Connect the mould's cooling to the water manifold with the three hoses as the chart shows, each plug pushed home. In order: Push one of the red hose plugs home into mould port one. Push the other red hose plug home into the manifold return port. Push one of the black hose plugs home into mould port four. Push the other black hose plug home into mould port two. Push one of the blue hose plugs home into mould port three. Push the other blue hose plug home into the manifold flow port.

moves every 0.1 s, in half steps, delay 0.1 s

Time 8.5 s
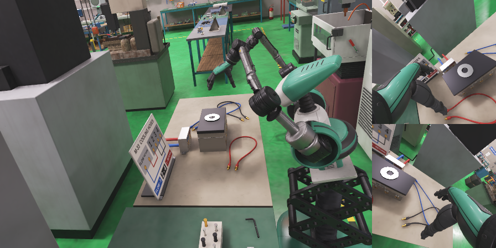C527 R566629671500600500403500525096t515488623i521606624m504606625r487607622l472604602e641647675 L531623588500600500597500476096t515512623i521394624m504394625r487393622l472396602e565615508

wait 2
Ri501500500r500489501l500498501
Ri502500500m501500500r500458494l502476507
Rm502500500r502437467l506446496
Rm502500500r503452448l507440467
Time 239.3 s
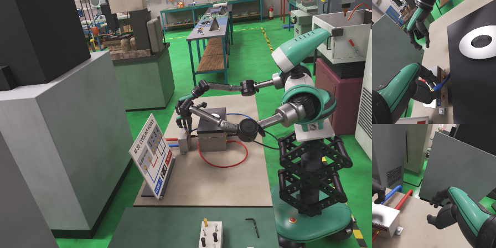C527 R470683652471591472405477523026t515526624i524567625m506567625r490540566l479539560e581672695 L479688606500600500530500405010t516471624i523445626m505447625r486403613l473420599e554667547

Lr502504503l502503502
Lr500493500l503503502
Ll500492500
Lr498490498l498492500
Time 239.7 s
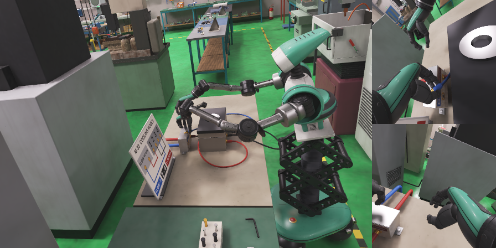C527 R470683652471591472405477523026t515526624i524567625m506567625r490540566l479539560e581672695 L479688606500600500530500405010t516471624i523445626m505447625r487399615l475422602e554667547

Lr499490498l497492500
Lr499490497l497492499
Lr499490497l498492499
Lr499491497l498492498
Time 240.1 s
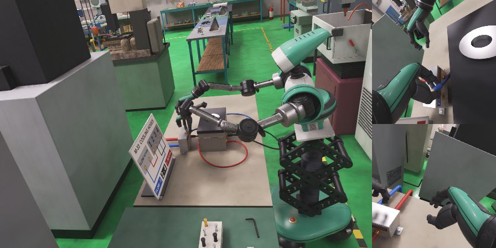C527 R470683652471591472405477523026t515526624i524567625m506567625r490540566l479539560e581672695 L479688606500600500530500405010t516471624i523445626m505447625r485387612l471410601e554667547

Lr499493498l498492498
Lr500494498l498492497
hold
hold
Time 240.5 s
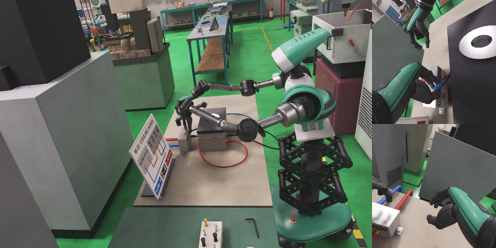C527 R470683652471591472405477523026t515526624i524567625m506567625r490540566l479539560e581672695 L479688606500600500530500405010t516471624i523445626m505447625r485378609l468400598e554667547

Lr501503504l504502502
Lr499497499l503502503
Lr499495498l498494497
Lr499493497l496492497
Ll496492496
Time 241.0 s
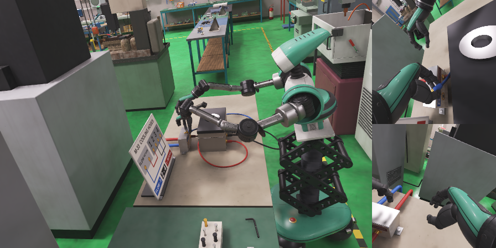C527 R470683652471591472405477523026t515526624i524567625m506567625r490540566l479539560e581672695 L479688606500600500530500405010t516471624i523445626m505447625r484375609l469397598e554667547

Lr500497499l497493496
Lr500496498l498493496
hold
Lr500497499l499496498
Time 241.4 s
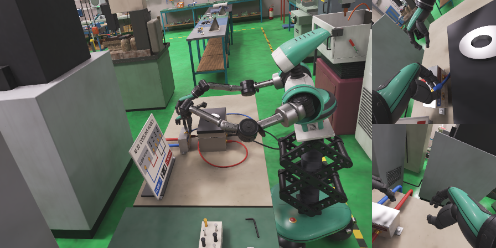C527 R470683652471591472405477523026t515526624i524567625m506567625r490540566l479539560e581672695 L479688606500600500530500405010t516471624i523445626m505447625r484369606l465387593e554667547

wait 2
Lr499497498l500500501
Ll499497497
Lr500497498l499496497
Lr500497499l499496497
Lr500498499l499498498
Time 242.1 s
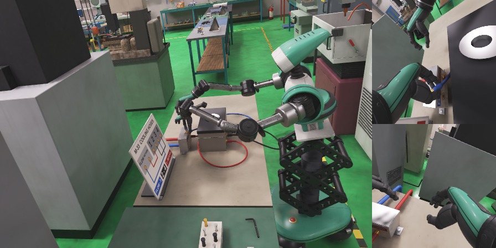C527 R470683652471591472405477523026t515526624i524567625m506567625r490540566l479539560e581672695 L479688606500600500530500405010t516471624i523445626m505447625r483362603l463380588e554667547

Lr500497498l499497497
Lr500497497
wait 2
L509500489
L517502476
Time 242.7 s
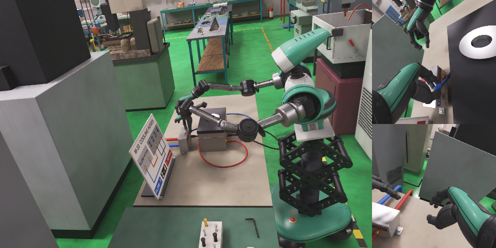C527 R470683652471591472405477523026t515526624i524567625m506567625r490540566l479539560e581672695 L480688605500600500530500405010t516471624i523445626m505447625r483359600l462377585e554668546

L520504467500502502500
L518508468502504502500
L513516470508506501500
L507524475512510503500
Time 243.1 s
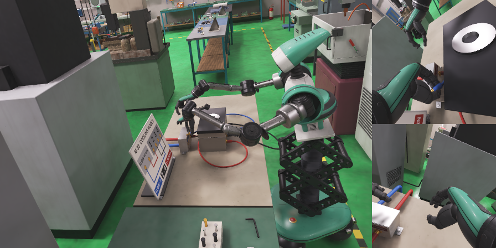C527 R470683652471591472405477523026t515526624i524567625m506567625r490540566l479539560e581672695 L483690599499600502528502404010t517471624i523445626m505448625r483359600l462377585e557671539

L504530479517512504500
L504530483519510504500
L503528488521508504500
L503526492523506503500
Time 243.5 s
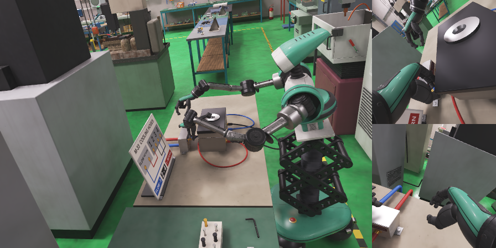C527 R470683652471591472405477523026t515526624i524567625m506567625r490540566l479539560e581672695 L484696596497599514521514403010t517471624i523445626m505448625r483359600l462377585e561677535

L503524494521504504500
L503520496519504504500
L502512498
hold
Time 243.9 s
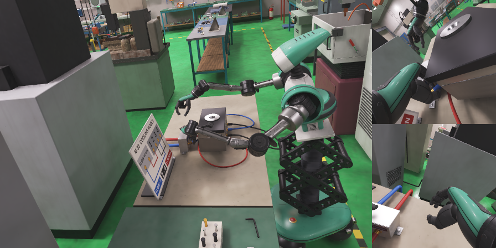C527 R470683652471591472405477523026t515526624i524567625m506567625r490540566l479539560e581672695 L484700595495596528517529406010t517471624i523445626m505448625r483359600l462377585e564682533

L502498500500500500500
L502498500
L502500502
L503502506502508502500
L503506512506516501500
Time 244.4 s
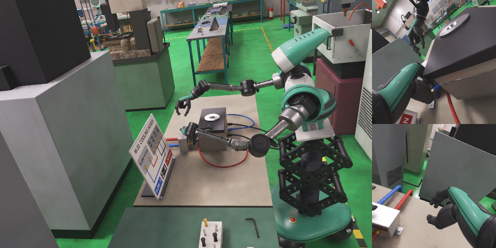C527 R470683652471591472405477523026t515526624i524567625m506567625r490540566l479539560e581672695 L484701595495596529517529406010t517471624i523445626m505448625r483359600l462377585e564682534

L504506514506520501500
L504506516506520499500
L504506518504520500500
L505504522502520500500
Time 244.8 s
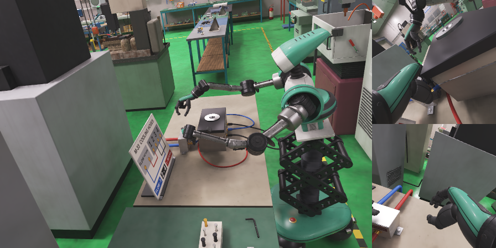C527 R470683652471591472405477523026t515526624i524567625m506567625r490540566l479539560e581672695 L484702598499594534504534406010t517471624i523445626m505448625r483359600l462377585e560681540

L505502522500518500500
L504502520500516500500
L505502511500512500500
hold
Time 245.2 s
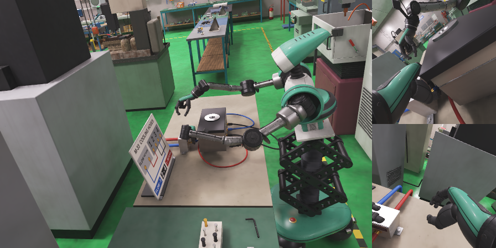C527 R470683652471591472405477523026t515526624i524567625m506567625r490540566l479539560e581672695 L485703602503594535492535407010t517471624i523445626m505448625r483359600l462377585e557679546

hold
L500498502
R502498500 L498498502
L498498502
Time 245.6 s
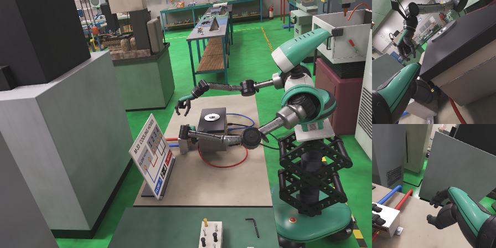C527 R470683652471591472405477523026t515526624i524567625m506567625r490540566l479539560e581672695 L485703602504594535491535407010t517471624i523445626m505448625r483359600l462377585e557678547

L498500502
L498500502
hold
hold
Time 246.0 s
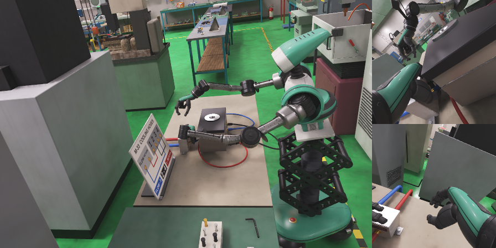C527 R470683652471591472405477523026t515526624i524567625m506567625r490540566l479539560e581672695 L484703603504594534491535407010t517471624i523445626m505448625r483359600l462377585e556677548

L500500498500500502500
L500500496
L497502494498502502500
L497502494
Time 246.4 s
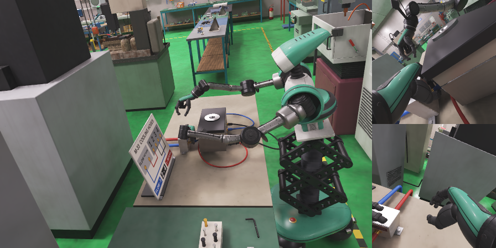C527 R470683652471591472405477523026t515526624i524567625m506567625r490540566l479539560e581672695 L484703602503594534490534407010t517471624i523445626m505448625r483359600l462377585e556677548

L497502494500502502500
L497504492500502502500
L497504490
L497504490498502502500
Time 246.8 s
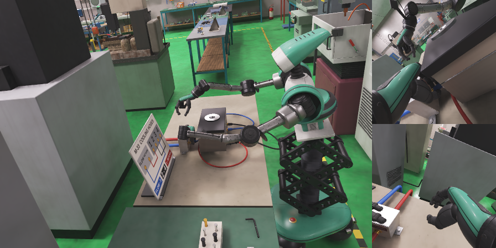C527 R470683652471591472405477523026t515526624i524567625m506567625r490540566l479539560e581672695 L483704602503594534488534407010t517470624i523444626m505447626r483359600l462377585e556677549

hold
hold
hold
L495504491500498500500
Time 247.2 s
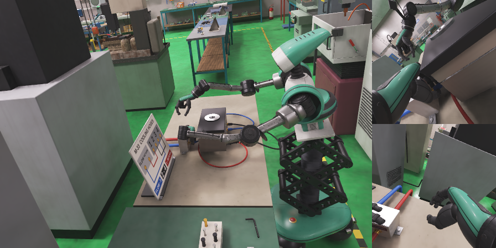C527 R470683652471591472405477523026t515526624i524567625m506567625r490540566l479539560e581672695 L483704601502594534487534407010t517469624i524444626m505446626r483359600l462377585e556676549

L493504489
L491504489
L491504489
L491504489r500499500
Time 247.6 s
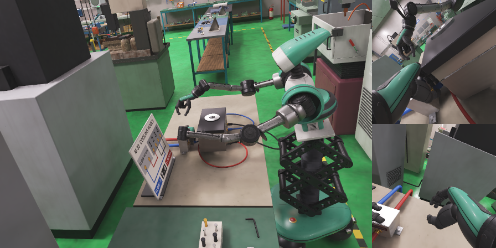C527 R470683652471591472405477523026t515526624i524567625m506567625r490540566l479539560e581672695 L483704600502594534487534407010t516468624i524443627m505444627r483359600l462377585e555676549

L491504489i497513495
L491504489m500517491r500499499
Lt503477491r499497498
Lm501513494
